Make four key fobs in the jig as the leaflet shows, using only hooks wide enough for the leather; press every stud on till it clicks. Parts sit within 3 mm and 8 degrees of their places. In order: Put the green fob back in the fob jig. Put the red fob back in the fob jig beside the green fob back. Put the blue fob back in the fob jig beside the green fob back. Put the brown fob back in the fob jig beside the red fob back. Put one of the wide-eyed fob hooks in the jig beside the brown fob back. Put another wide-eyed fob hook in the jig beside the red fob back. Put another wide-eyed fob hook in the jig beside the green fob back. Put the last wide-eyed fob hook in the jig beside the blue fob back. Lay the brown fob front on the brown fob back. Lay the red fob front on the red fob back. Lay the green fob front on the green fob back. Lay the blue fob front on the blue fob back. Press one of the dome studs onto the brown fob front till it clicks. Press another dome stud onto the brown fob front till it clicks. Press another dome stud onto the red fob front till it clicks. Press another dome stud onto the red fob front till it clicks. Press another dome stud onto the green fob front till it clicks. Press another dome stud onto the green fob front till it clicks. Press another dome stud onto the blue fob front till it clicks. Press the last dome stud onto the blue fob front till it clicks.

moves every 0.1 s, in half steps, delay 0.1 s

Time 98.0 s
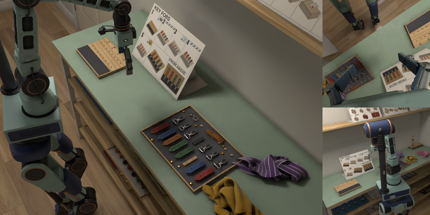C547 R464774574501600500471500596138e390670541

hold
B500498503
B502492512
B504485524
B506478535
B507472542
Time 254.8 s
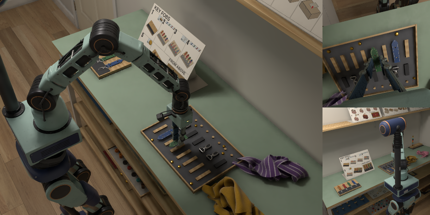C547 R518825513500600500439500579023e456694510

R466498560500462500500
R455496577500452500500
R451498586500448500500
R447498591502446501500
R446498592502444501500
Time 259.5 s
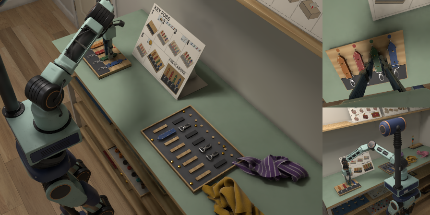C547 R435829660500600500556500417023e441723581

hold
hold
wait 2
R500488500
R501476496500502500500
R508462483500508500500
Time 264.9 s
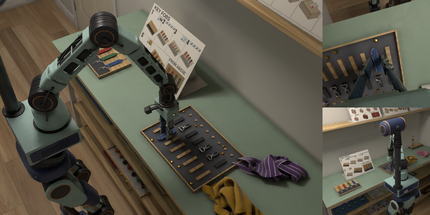C547 R507832528500600500442500581027e454693519

hold
hold
hold
R500492500
R500484500
R500476500
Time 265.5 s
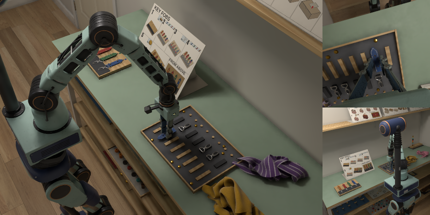C547 R507831528500600500442500581023e454693519

R500472500
R500472500
R500480500
R500490500
hold
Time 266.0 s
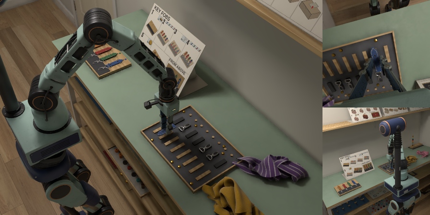C547 R507825528500600500442500581023e450689518

hold
R495500509500492500500
R488500521500480500500
R478498541500462500500
R467498558500448500500
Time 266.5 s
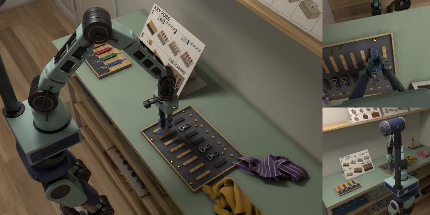C547 R505825531500600500434500575023e450689519

R458498576500438500500
R452498587500434500500
R450496593502432501500
R447496593502432501500
R449498592502432501500
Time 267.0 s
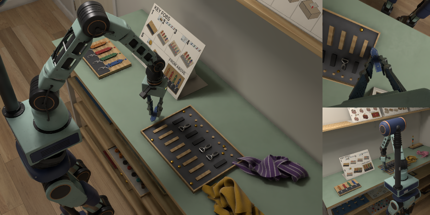C547 R493824554500600500403500524023e446687524

R450498593502432501500
R449498595502432501500
R449498595503432500500
R449498592503432500500
R449496592502432501500
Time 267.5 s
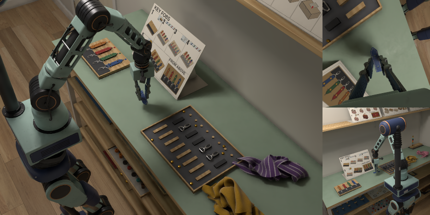C547 R480823579500600500408500460023e445687533

R449498592502434501500
R451498591503434500500
R450498593503432500500
R450498590500432500500e513530538
R447498593500432500500
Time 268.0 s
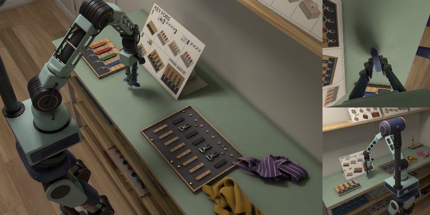C547 R466822604500600500450500413023e446692543

R449498595503432500500
R449498592503434500500
R449498592502432501500
R453498590502432501500
R454500588503434500500
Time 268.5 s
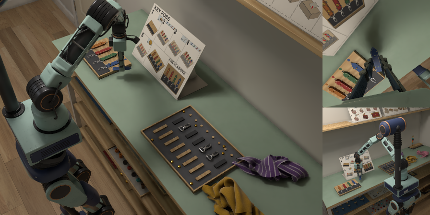C547 R453822630500600500513500401023e449702556

R456506580503440500500
R462510564503450500500
R477514543503468500500
R489514524503484500500
R495508509502494501500
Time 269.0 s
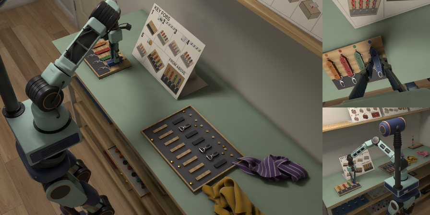C547 R444824647500600500554500416023e448714569

R499502502500498500500
hold
hold
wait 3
R500506500
R500512500
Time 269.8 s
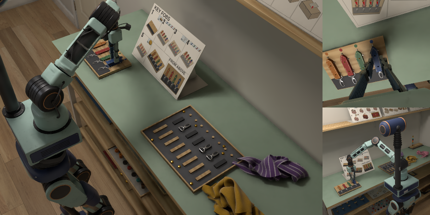C547 R443825648500600500556500417023e448715570

R500516500
R500516500
R500512500
R500510500
hold
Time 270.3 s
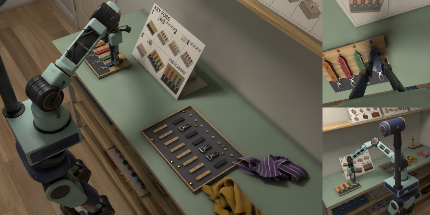C547 R443828648500600500556500417023e448717571

R500502500500500500515
R500502500500500500508
hold
hold
hold
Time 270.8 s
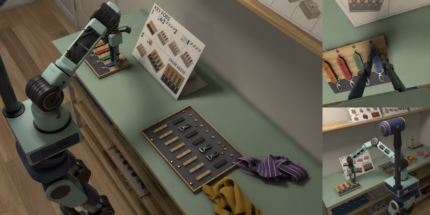C547 R443829648500600500556500417031e448717571

hold
R500488500
R500476497
R507464485500508500500
R513458467500520500490
R524472440500538500500
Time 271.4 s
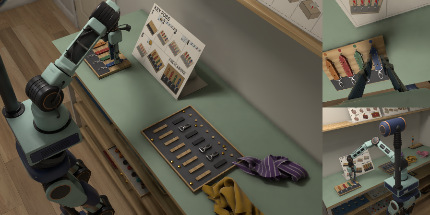C547 R444825647500600500554500416031e448714569

R534490417498556499500
R541502405499568502500
R540504400499574502500
R543506396500574500500
R542506398498574499500
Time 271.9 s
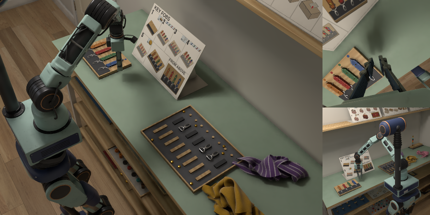C547 R452822625500600501504501400021e447700554

R542504398497574500500
R540504400499574502500
R542506398500574500500
R542506398500574500500
R542504398500574500500
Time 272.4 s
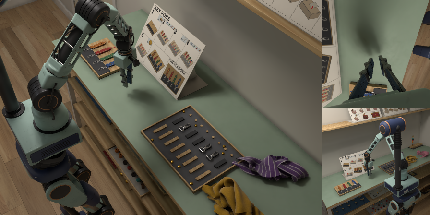C547 R463823597501600502439502421021e443689540

R542504398500574500500
R542506398499574502500
R542506398499574502500
R543506399500574500500
R540506400500572500500
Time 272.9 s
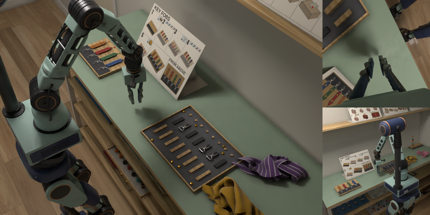C547 R474825569501600502402502480021e440684529

R542506398500574500500
R542504398500574500500
R542506398500574500500
R541506402500572500500
R537506410500566500500
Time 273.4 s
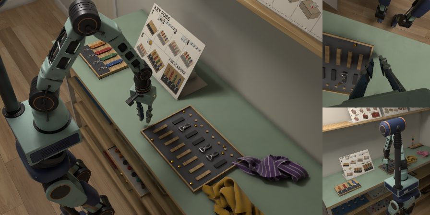C547 R485826541502600502412501547021e440683520

R532504423500556500500
R522502443500538500500
R513502467500520500500
R507500485
hold
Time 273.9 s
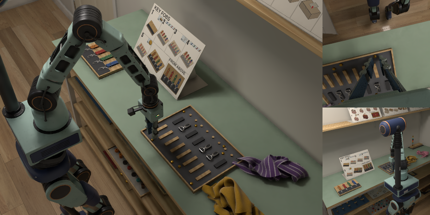C547 R492827523503600503441499581021e443684514

R500500500
hold
hold
R500506500
R500510500
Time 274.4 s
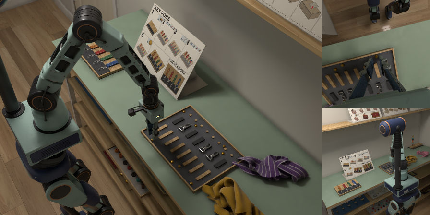C547 R492827522503600502442500581021e443684514

R500516500
R500520500
R500520500
R500518500
R500514500
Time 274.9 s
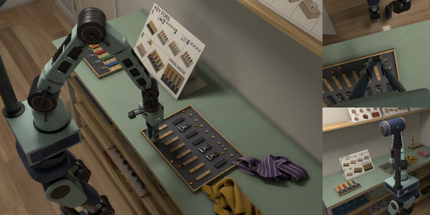C547 R492832522503600502442500581021e446687514

R500512500
hold
hold
R499502502500500500486
hold
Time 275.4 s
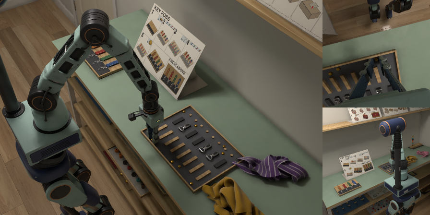C547 R492834522503600502442500581021e448688515

hold
R500500500
R500500500
hold
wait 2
R500492500
